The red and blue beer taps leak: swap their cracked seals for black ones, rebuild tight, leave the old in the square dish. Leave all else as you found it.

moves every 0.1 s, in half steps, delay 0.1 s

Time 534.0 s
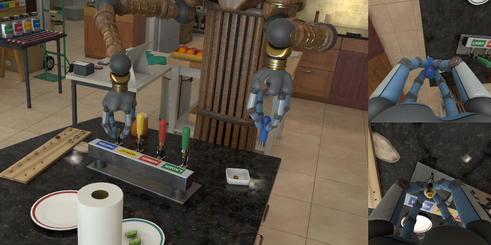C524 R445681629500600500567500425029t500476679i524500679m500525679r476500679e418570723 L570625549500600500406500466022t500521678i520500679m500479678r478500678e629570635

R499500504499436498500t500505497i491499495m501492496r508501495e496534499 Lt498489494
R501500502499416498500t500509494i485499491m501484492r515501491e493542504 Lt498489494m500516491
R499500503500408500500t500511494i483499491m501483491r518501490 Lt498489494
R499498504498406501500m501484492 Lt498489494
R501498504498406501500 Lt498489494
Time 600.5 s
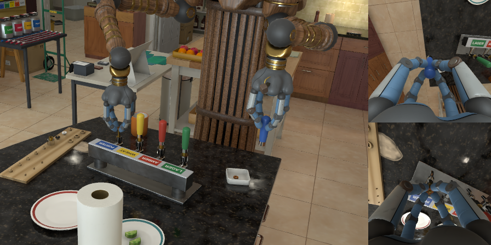C524 R445675629500600501568500427014t500483678i517500678m500517678r483499678e419564723 L570625549500600500406500466022t500521678i520501679m500479678r479500678e629570635

R497498505500410500500t499509495i486500492m500486492r513500492e485566507 Lt499488494
R497496505500408500500t499510494i484500491m500485491r515501491 Lt499488494
R499496503500406500500t499512493i481500489m500482489r518501489 Lt499488494m499516492
R501496502500406500500t499512493 Lt499488494i485500492
R501496504500406500500t499512493 Lt499488494
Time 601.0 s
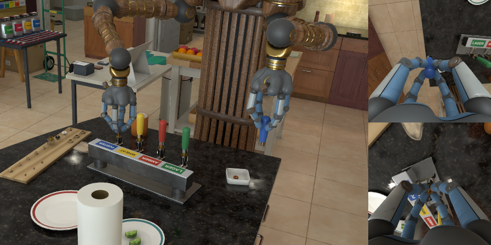C524 R445675629500600500600500499014t500483677i517500678m499517678r483499678e415574726 L570625549500600500406500466022t500521678i520501679m500479678r479500678e629570635

R499496504500406500500t499512493 Lt499488493
R499496503500406500500t499512493m501482489 Lt499489493
R499496503498406501500t499512493 Lt499489493
R501494504498406501500t499512493 Lt499489494
R499494504500408500500t499512493r519501489 Lt499489494
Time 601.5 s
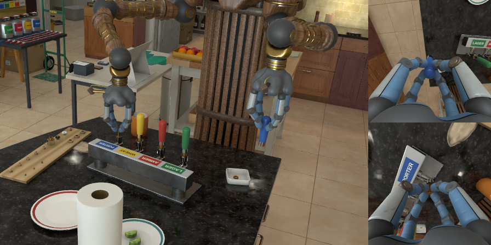C524 R445674629500600500563500578014t500483677i517500678m499517678r483499678e414576727 L570625549500600500406500466022t500521678i520500679m500479679r479500678e629570635

R499496503500408500500t499512494i482499490 Lt499489494
R501496502500406500500t499512494 Lt499489494
R501496504500406500500t499512493 Lt499489494
R501496504500406500500t499512493 Lt499489494
R499496503500406500500t499512493i482500489 Lt499489494
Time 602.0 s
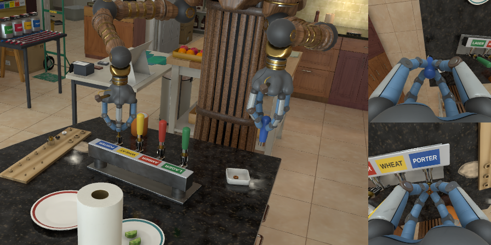C524 R445674629500600500478500598014t500483678i517499678m500517677r483500678e414577727 L570625549500600500406500466022t500521678i520500679m500479679r479500678e629570635

R499496503500406500500t499512493 Lt499489494m499517491
R499496504500406500500t499512493 Lt499489494
R499494504500406500500t499512493 Lt499489494
R499494503500406500500t499512493 Lt499489494
R501496502500406500500t499512493 Lt499489494
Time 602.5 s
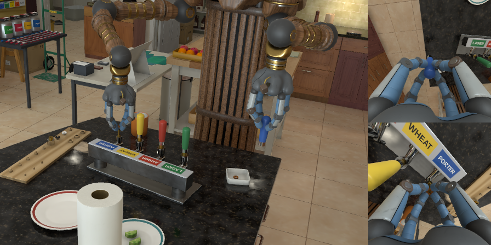C524 R445673629500600500410500543014t500483678i517500678m500517677r483500678e413578728 L570625549500600500406500466022t500521678i520500679m500479679r479500678e629570635

R501496502500406500500t499512493 Lt499489494
R501496502500406500500t499512493 Lt499489494
R499496504500406500500t499512493m500483490 Lt499489494
R499496504502406499500t499512493 Lt499489494
R499494504502406499500t499512493r518500489 Lt499489494
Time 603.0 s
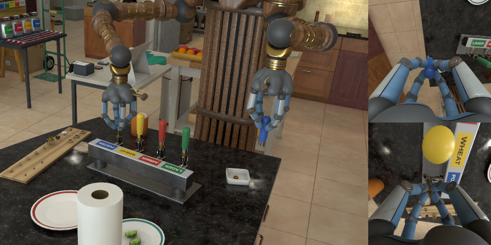C524 R445672629500600500410500456014t500483678i517500678m500517677r483500678e413579728 L570625549500600500406500466022t500521678i520500679m500479679r479500678e629570635

R501496502500406500500t499512493 Lt499489494
R501496502500406500500t499512493 Lt499489494
R501496504500412500500t499512493 Lt499489494
R499496503500446500500t499512493 Lt499489494
R499498503500482500500t499512493 Lt499489494
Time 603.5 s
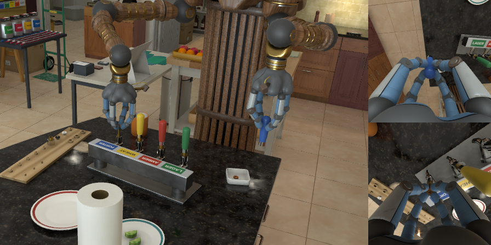C524 R445672629500600500478500403014t500483678i517500678m500517677r483499678e413580728 L570625549500600500406500466022t500521678i520500679m500479679r479500678e629570635

Rt499510494i485500492m501486492r516500491 Lt499489494
Rt499508495i488500494m501489494r513500493 Lt499489494
Rt499508495 Lt499489495
R501508504t499509495 Lt499489495
R501516504500506500500t499509496i487500493 Lt499489494
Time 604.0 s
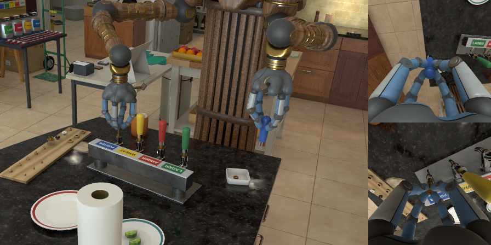C524 R445672629500600500486500401014t500483678i517500679m500517678r483499678e413580728 L570625549500600500406500466022t500521678i520500679m500479679r479500678e629570635

R499512503500540500500t499509496 Lt499489494
R499500503498576501500t499509495 Lt499489494
R501496504498590501500t499510494i485500491m500487492r514500492e504508494 Lt499489494
R499496504500594500500t499511493i483501490m499485491r516500491 Lt499489494
R499496504500594500500t499512493i481501489m499482490r518500490 Lt499489494
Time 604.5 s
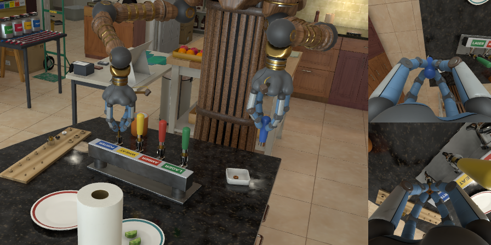C524 R445674629500600500442500419014t500483678i517499678m501517678r484500678e413581728 L570625549500600500406500466022t500521678i520500679m500479679r479500678e629570635

R499494503498594501500t499512493r518499489 Lt499489494
R501496502498594501500t499512493 Lt499489494
R499496504499594498500t499512493 Lt499489494
R499496504499594498500t499512493 Lt499489494
R499496503500594500500t499512493i481500489 Lt499489494
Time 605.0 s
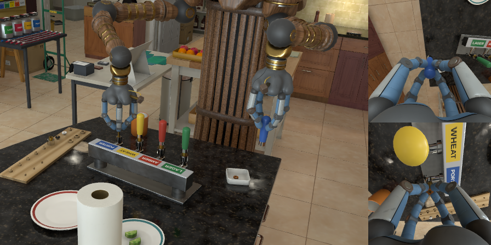C524 R445673629500600500400500496014t500484677i517500678m500517678r484500678e413580728 L570625549500600500406500466022t500521678i520500679m500479679r479500678e629570635

R501496502500592500500t499512493 Lt499489494
R501494504498592501500t499512493 Lt499489494
R501494504498594501500t499512493 Lt499489494
R499494503500594500500t499512494r518500490 Lt499489494
R499496503500594500500t499512494 Lt499489494
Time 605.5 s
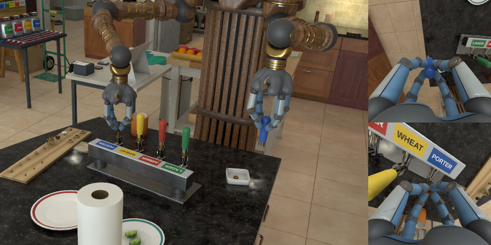C524 R445673629500600500434500576014t500484677i517500678m500517678r484500678e413578728 L570625549500600500406500466022t500521678i520500679m500479679r479500678e629570635

R501496502500594500500t499512493 Lt499489494
R501496504500594500500t499512493r518500489 Lt499489494i485501492
R499496504500594500500t499512493 Lt499489494
R499496504500594500500t499512493m501482489e506506492 Lt499489494
R499496503498594501500t499512493 Lt499489494
